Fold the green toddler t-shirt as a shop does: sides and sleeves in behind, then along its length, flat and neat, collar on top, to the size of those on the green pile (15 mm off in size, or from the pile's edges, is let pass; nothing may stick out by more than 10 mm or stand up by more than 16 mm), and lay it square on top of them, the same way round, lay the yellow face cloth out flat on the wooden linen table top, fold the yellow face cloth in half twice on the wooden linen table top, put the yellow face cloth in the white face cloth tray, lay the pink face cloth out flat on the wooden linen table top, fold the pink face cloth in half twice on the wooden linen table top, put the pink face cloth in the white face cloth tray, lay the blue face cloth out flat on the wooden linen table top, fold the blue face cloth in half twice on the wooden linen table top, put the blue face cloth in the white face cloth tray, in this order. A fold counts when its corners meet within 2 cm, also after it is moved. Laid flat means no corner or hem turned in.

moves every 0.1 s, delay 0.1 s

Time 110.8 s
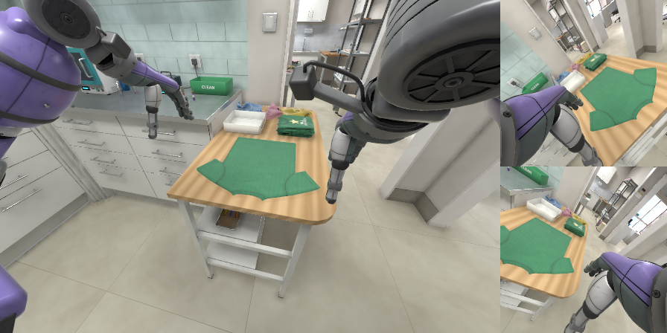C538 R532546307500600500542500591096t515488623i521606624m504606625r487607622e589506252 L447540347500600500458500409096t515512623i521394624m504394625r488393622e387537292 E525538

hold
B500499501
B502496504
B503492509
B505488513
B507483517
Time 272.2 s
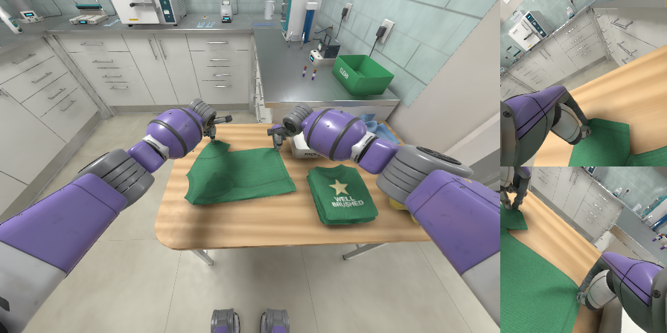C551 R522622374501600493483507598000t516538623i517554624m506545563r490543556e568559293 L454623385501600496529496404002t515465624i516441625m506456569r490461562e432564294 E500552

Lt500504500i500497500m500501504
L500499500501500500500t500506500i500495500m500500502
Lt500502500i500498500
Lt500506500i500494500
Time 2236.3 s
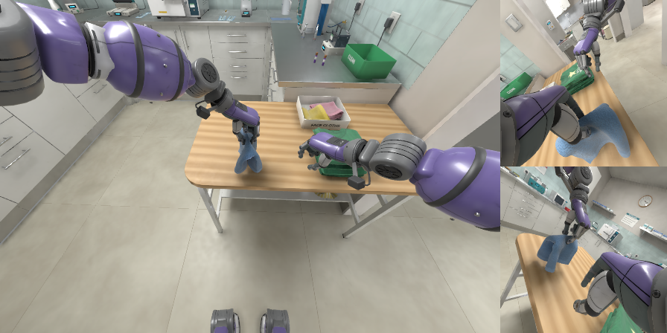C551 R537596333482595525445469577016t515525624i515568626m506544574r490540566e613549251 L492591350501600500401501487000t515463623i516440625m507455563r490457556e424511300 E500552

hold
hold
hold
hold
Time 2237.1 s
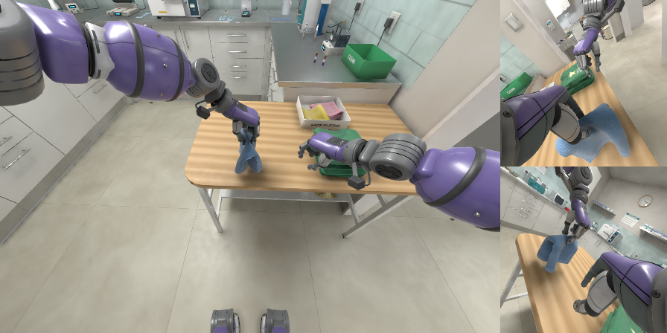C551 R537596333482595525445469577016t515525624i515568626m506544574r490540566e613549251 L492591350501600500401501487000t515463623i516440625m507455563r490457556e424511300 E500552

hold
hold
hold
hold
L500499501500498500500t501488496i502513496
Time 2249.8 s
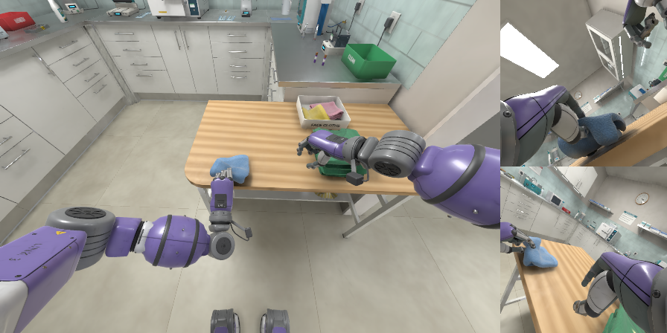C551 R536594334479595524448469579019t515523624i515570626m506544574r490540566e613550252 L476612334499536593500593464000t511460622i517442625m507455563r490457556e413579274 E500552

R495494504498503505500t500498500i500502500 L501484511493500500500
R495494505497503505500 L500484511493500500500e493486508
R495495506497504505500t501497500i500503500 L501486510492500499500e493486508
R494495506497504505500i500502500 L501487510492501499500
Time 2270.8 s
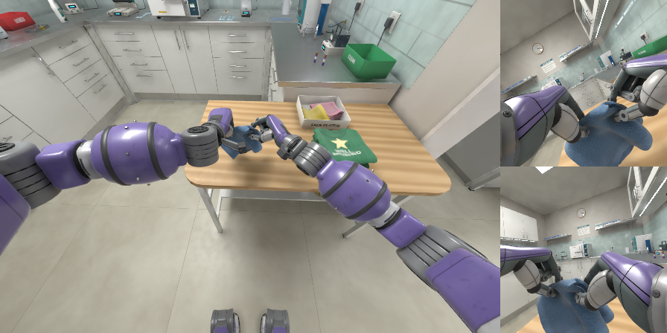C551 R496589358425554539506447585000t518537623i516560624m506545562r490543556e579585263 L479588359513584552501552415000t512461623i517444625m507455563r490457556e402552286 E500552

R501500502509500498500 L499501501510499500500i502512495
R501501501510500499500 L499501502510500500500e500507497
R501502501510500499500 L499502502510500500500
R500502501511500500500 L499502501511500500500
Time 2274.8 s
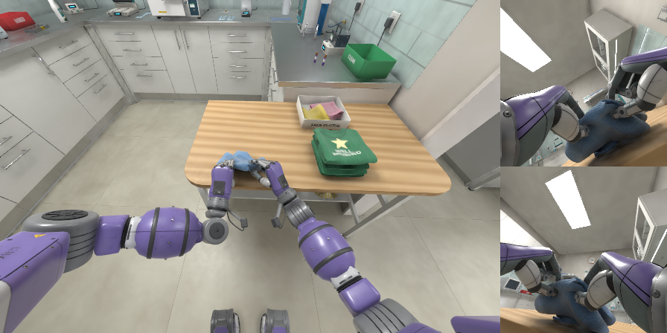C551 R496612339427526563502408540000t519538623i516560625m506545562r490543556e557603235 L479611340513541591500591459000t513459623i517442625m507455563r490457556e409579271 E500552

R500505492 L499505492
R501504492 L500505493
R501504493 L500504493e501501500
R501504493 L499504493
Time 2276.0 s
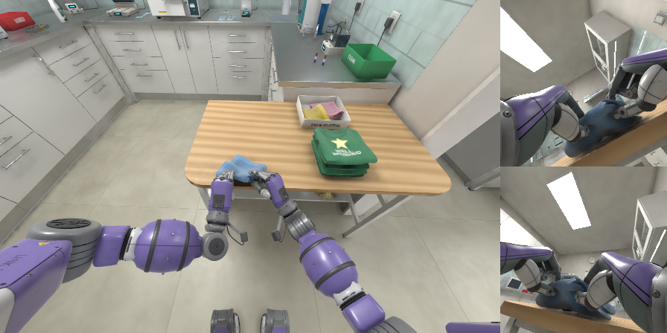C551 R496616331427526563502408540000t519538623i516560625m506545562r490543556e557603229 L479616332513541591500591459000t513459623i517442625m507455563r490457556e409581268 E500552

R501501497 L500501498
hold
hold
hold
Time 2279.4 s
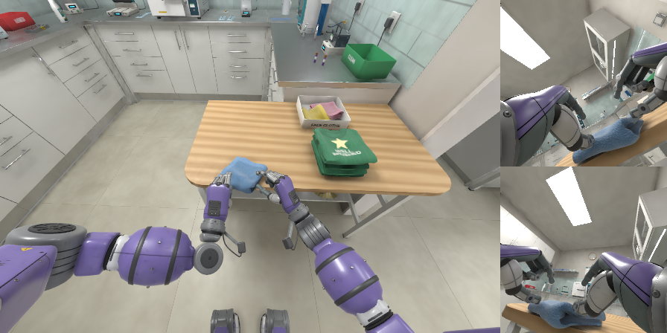C551 R502611325428533561499411546020t515523625i515571626m507543575r490540566e565601221 L478611325513547588499588453020t515478624i516429625m506456574r490460566e404580266 E500552

R501484498490499495500 L500484500490501500500
R501484499490499495500 L500485500490501500500e490487505
R501484499490499494500 L500485499490501499500e490486505
R501486499491500495500 L499486499491501499500
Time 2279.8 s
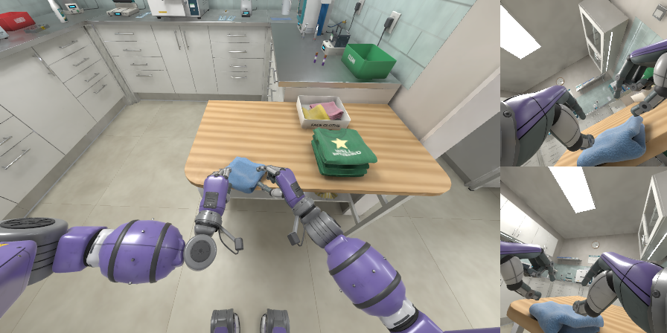C551 R502605325431546555492419558020t515523625i515571626m507543575r490540566e575597222 L478606324515559580499581441020t515478624i516429625m506456574r490460566e399575266 E500552

R501491499495500497500 L499490499495501500500
hold
R500499500
L500501500500500500500
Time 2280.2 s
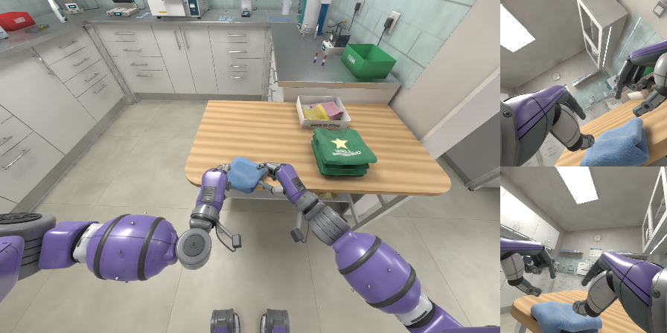C551 R503602324432553552489423563020t515523625i515571626m507543575r490540566e582594225 L477603323516563576498577436020t515478624i516429625m506456574r490460566e396571267 E500552

hold
L500500500
R502499501499499499500 L498499501499501500500
R505497501498499497500 L494496502498503501500
R508494501498498495500 L491494503496506503500
R510493501498498493500 L489493503495508504500
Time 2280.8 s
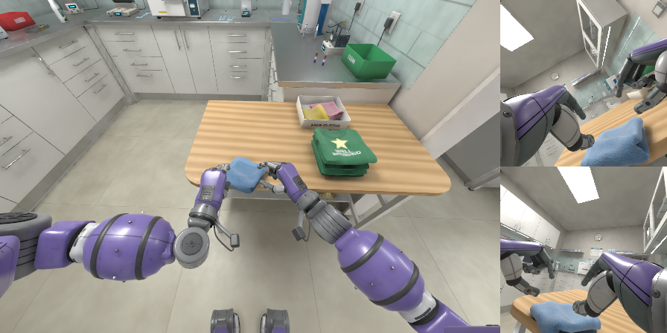C551 R504602324433555550486425564020t515523625i515571626m507543575r490540566e587591227 L476602324517565574496575434020t515478624i516429625m506456574r490460566e393568267 E500552

R512491503497497492500 L487493504494509504500
R513492503496497492500 L486492505494509504500
R514490504496497491500 L485491507494510504500
R514491505496497491500 L485491508493510505500
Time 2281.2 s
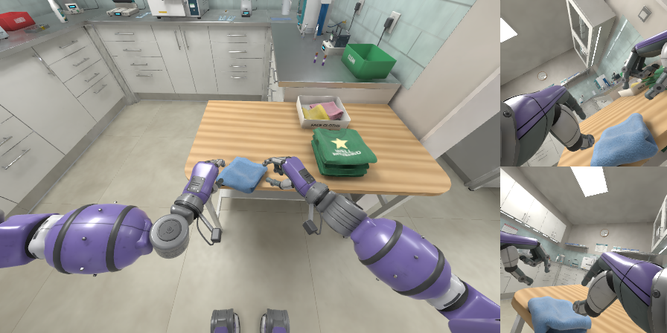C551 R508599325437563546477429566020t515523625i515571626m507543575r490540566e595584233 L472600325521571567485570430020t515478624i516429625m506456574r490460566e386560265 E500552

R513490506496496490500 L485491508492511505500
R513491507496496490500 L485491508492512505500
R513491508496496489500 L484492510492513506500
R511493510495496489500 L485493511491513506500
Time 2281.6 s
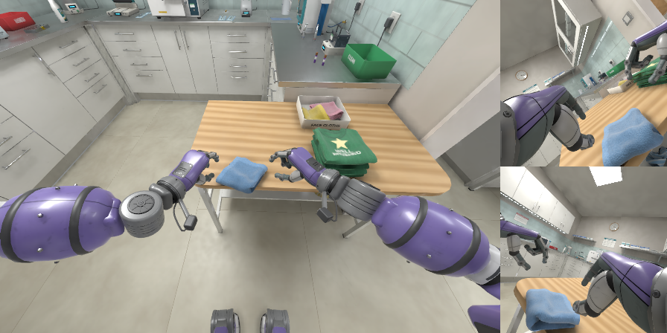C551 R515595327446575538463438569020t515523625i515571626m507543575r490540566e608565246 L465596328526580554467560427020t515478624i516429625m506456574r490460566e377545259 E500552

R509494511495496489500 L486494511491513506500
R507496513496495489500 L487495511491513506500e496472502
R505497513497492490500 L488496511492514506500
R503498514499489492500 L489497512493516504500
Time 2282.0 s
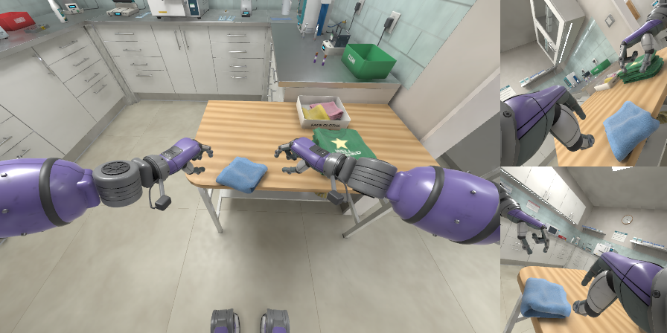C551 R518594331455583531452447570020t515522625i515571626m507543575r490540566e610554254 L460594332527587541451549428020t515478624i516429625m506456574r490460566e375537258 E500552

R501499514500488495500 L490499512496516503500
R500499514500489497500 L492499512498514502500
R501499513500490497500 L494500510499512501500
R503499515501490497500 L493500512499513500500
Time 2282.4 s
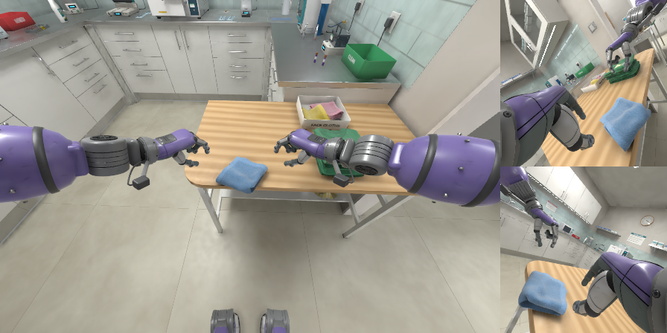C551 R519594337457587524436452561020t515522625i515571626m507543575r490540566e607532270 L456593337530591528433542439020t515478624i516429625m506456574r490460566e377525264 E500552

R505500518501489496500 L492501515499515501500
R506500521501488495500 L493500518500517501500
R506500521500488494500e468470526 L494501519500517501500e516498523
R505500521500488495500e472484523 L495501519499517501500e517504523
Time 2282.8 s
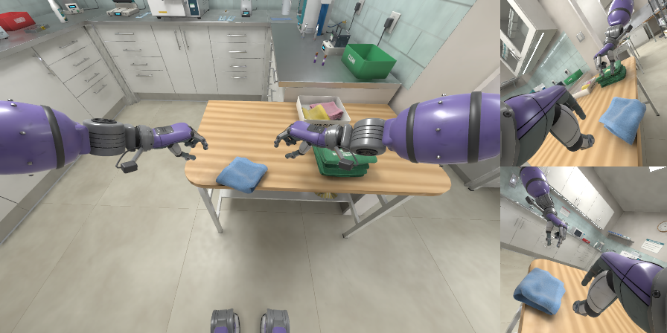C551 R521593343458589519427454550020t515522625i515571626m507543575r490540566e598517280 L454594342534591522422541452020t515478624i516429625m506456574r490460566e382521270 E500552

R503500520500488495500e476495519 L496501519499516501500e518508523
R503500520500488496500e478501517 L497502519499516501500e520511523
R503501520500489496500e479504516 L498502519500515501500e521516523
R503501520501490496500e480508515 L498503520500514501500
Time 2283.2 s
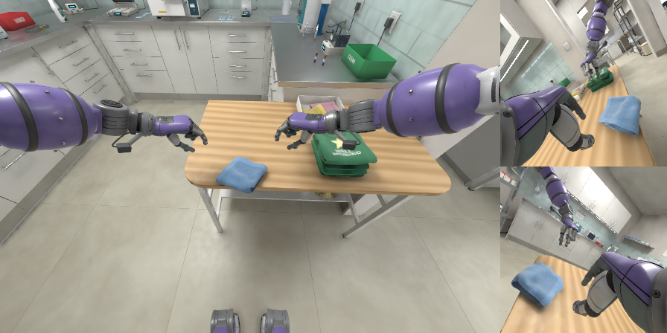C551 R523593352461591512415460535020t515522625i515571626m507543575r490540566e586514290 L452594350538592511412539474020t515478624i516429625m506456574r490460566e391525282 E500552

R502500519501491497500e481510514 L498503519500513501500
R502500518501491497500e483512511 L499502518500512501500
R502500517500492497500e484516511 L500502516499511501500
R502499516501493498500e485516510 L500502515500509501500
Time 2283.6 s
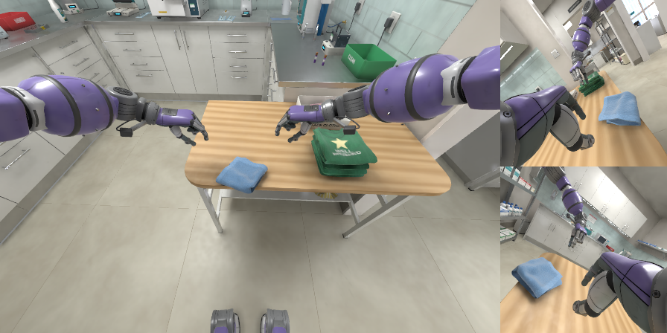C551 R524593359464593508410463524020t515522625i515571626m507543575r490540566e580517294 L451595356538592505408538488020t515478624i516429625m506456574r490460566e400530290 E500552

R502500514501494498500e485515509 L501503513500508501500
R502501509500496498500 L501502509500506500500
R500500504500498499500
hold
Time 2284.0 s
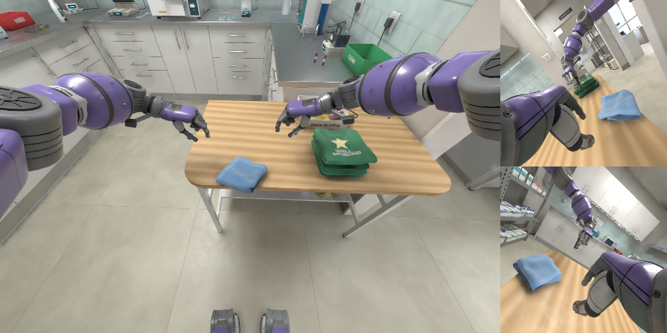C551 R525593364467594505407466516020t515523625i515571626m507543575r490540566e574523298 L452596361538593500407538499020t515478624i516429625m506456574r490460566e413536297 E500552

hold
L499500500
hold
hold
L499500500
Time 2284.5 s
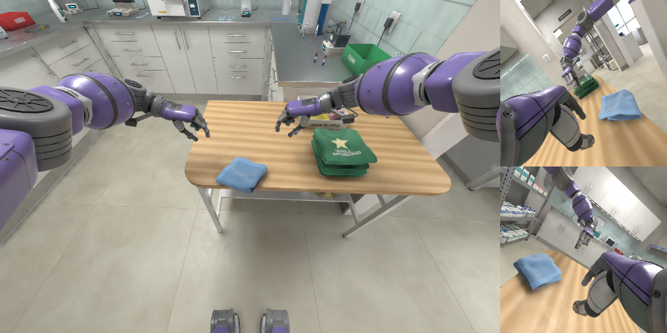C551 R525593365467594505407466516020t515522625i515571626m507543575r490540566e574523298 L451596362538593500407538500020t515478624i516429625m506456574r490460566e414537297 E500552

hold
hold
hold
R502500494500502501500
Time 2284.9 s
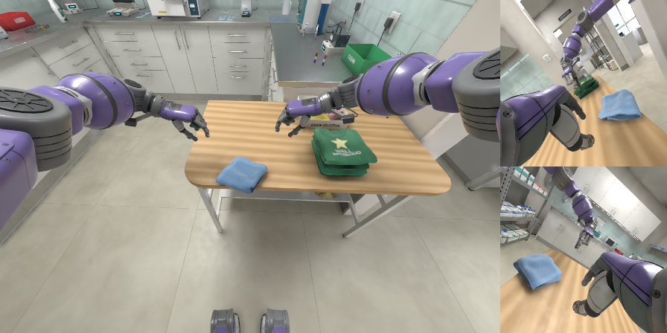C551 R525593365467594505407466516020t515522625i515571626m507543575r490540566e574523298 L451596362538593500407538500020t515478624i516429625m506456574r490460566e414537297 E500552

R503501487501505502500t500499500i500501500e526496487
R504500482502507503500e536498481
R503500480502508504500e536501479 L501500500
R502500479502508505500e534503477
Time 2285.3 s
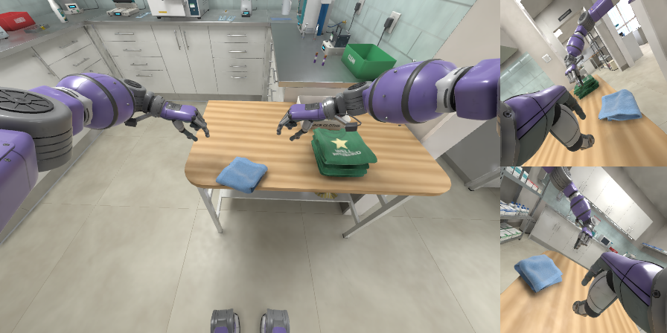C551 R526594360464593510410463522021t515522625i515572626m507543575r490540566e582522294 L451596362538593500407538500020t515478624i516429625m506456574r490460566e414537297 E500552

R501501477502509505500t500499500e533506475
R501502475502510505500e532508473
R501502474502511505500t500499500i500501500
R500502473502511506500
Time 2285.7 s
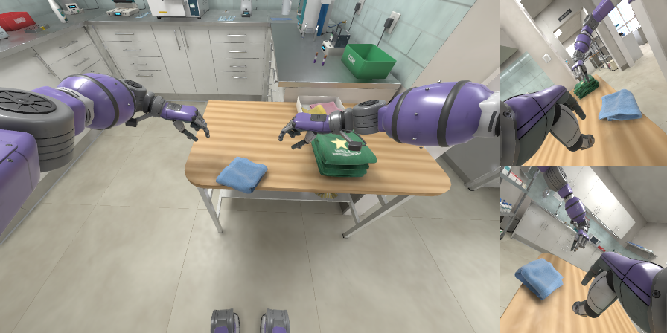C551 R526594350460590518416456532021t515521624i515572626m507543575r490540566e596524283 L451596362538593500407538500020t515478624i516429625m506456574r490460566e415537297 E500552

R499503473502511506500t500499500i500501500
R497504472503512506500
R497504472503513506500t500498500i500501500
R497503476502511506500
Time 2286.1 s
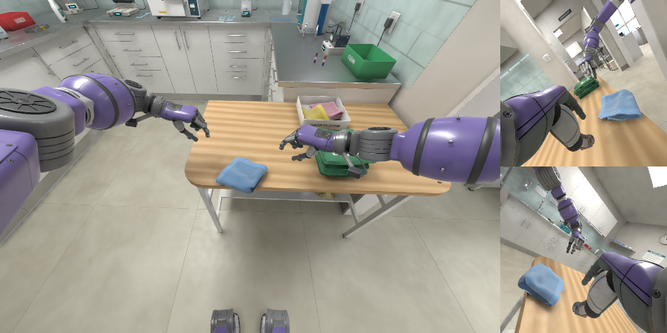C551 R525595339457586528426449544023t515520624i515573626m507543575r490540566e607531270 L451596362538593500407538500020t515478624i516429625m506456574r490460566e415537297 E500552

R497503481502509505500
R497503484502508504500t501500500
R496504484503507504500i500501500
R497503485504506504500
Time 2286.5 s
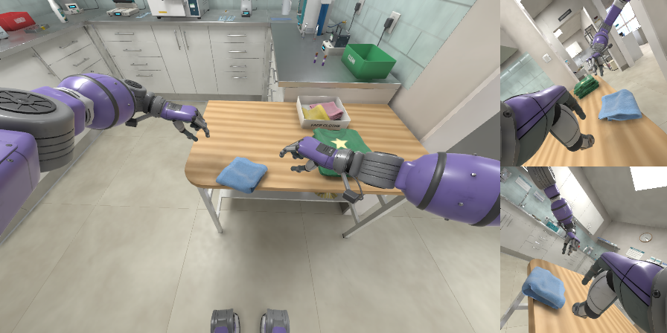C551 R523596331456582537437442552024t515519624i515574626m507543575r490540566e612547254 L451596362538593500407538500020t515478624i516429625m506456574r490460566e415537297 E500552

R496504485504505504500t500499500
R496504486504506504500
R494506484505507504500
R493508480506508505500
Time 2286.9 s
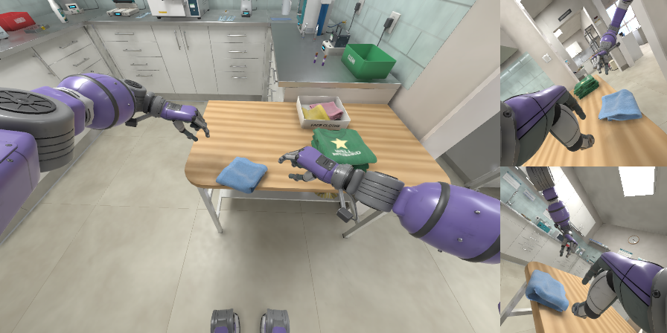C551 R522598325455577545445436553025t515519624i515575626m507543575r490540566e611562242 L451596362538593500407538500020t515478624i516429625m506456574r490460566e415537297 E500552

R491511476507509506500t500499500i500501500
R489514475508510506500
R486516474509511506500t500499500
R484518475509511506500
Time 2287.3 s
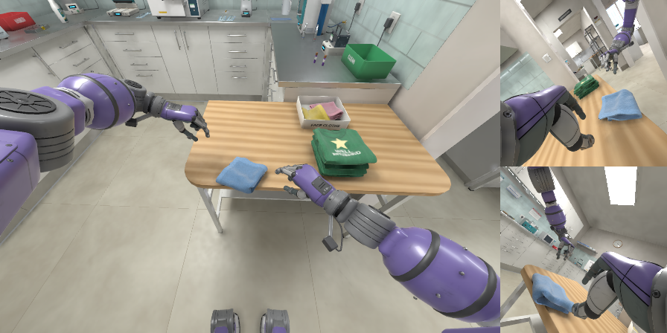C551 R518602317455569557455427552026t515518624i515576626m507543575r490540566e603576226 L451596362538593500407538500020t515478624i516429625m506456574r490460566e415537297 E500552

R483519478508511506500t500499500i500501500
R483519482507511506500
R483516486507510506500
R489510493
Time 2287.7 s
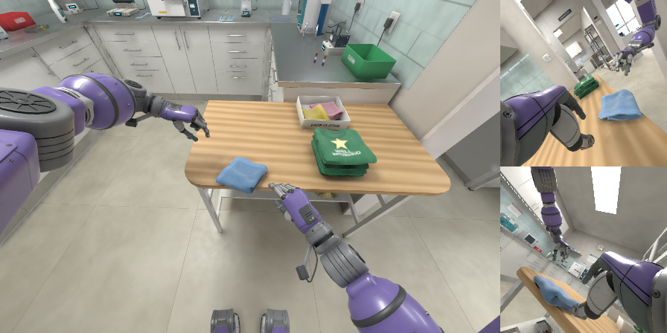C551 R512608309460558571470419550027t515517624i515576626m507543575r490540566e578592202 L451596362538593500407538500020t515478624i516429625m506456574r490460566e415537297 E500552

Re491503495
Re507500504
Re509499504
Re508498504
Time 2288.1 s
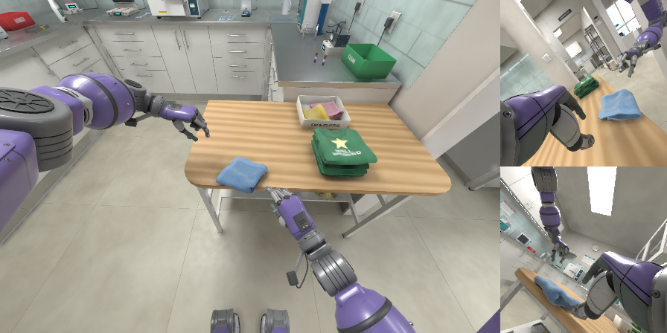C551 R510610308461555574473417548028t515517624i515576626m507543575r490540566e569594196 L451596362538593500407538500020t515478624i516429625m506456574r490460566e414537297 E500552

Re508498504
Re507498504
Re507499504
Re508499504
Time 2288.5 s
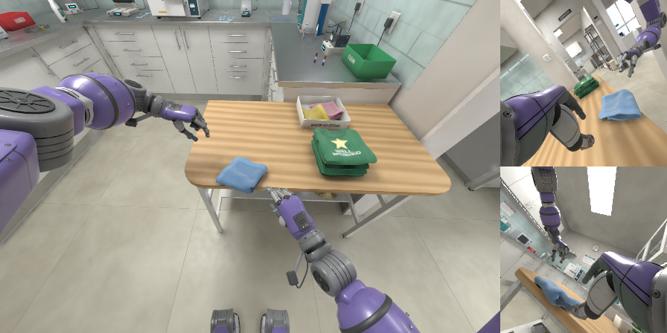C551 R510610308461555574473417548028t515517624i515576626m507543575r490540566e573593199 L451596362538593500407538500020t515478624i516429625m506456574r490460566e415537297 E500552

Re509498505
Re510497506
R497504499502503502500t500499500i500501500
R490511498504506504500e490506501
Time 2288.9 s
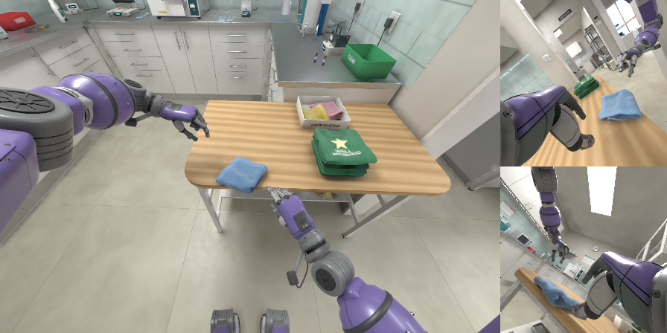C551 R510610308461555574473417548028t515517624i515576626m507543575r490540566e575593200 L451596362538593500407538500020t515478624i516429625m506456574r490460566e414537297 E500552

R484514500506508504500
R482515505506507503500
R480514509506506502500
R479514512505505502500
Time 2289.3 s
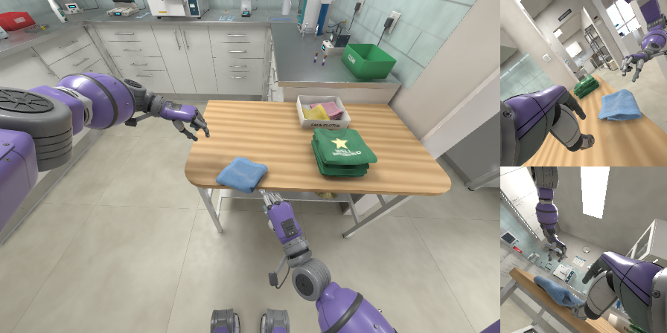C551 R504615309466547582482412543029t515516624i515577626m507543575r490540566e569596202 L451596362538593500407538500020t515478624i516429625m506456574r490460566e414537297 E500552

R479512513504504502500
R481510513503504501500
R486507509502503501500
R493503504
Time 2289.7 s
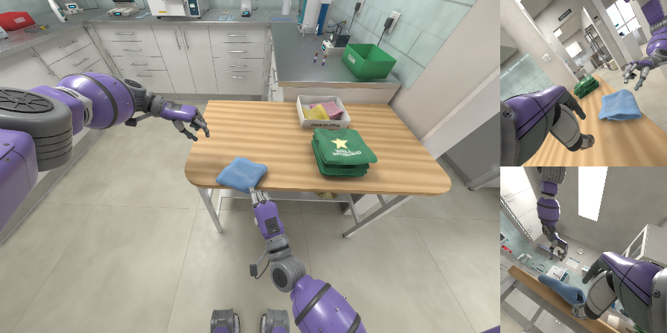C551 R495620315471541587487409539029t515516624i515577626m507543575r490540566e557601208 L451596362538593500407538500020t515478624i516429625m506456574r490460566e414537297 E500552

hold
hold
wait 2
R498502508
R496503515501500499500t500499500i500501500
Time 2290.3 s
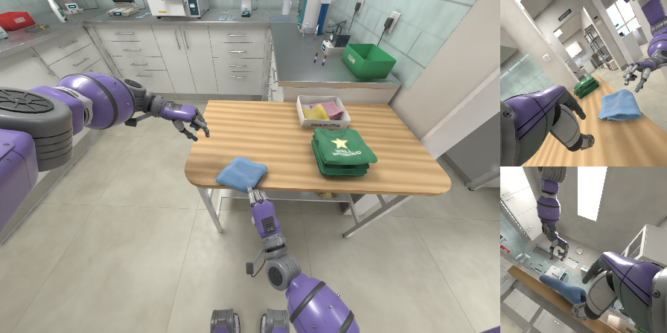C551 R495620315471541586488409539029t515516624i515577626m507543575r490540566e556602209 L451596362538593500407538500020t515478624i516429625m506456574r490460566e414537297 E500552

R494503519
R494502518
R494501515
R496500512
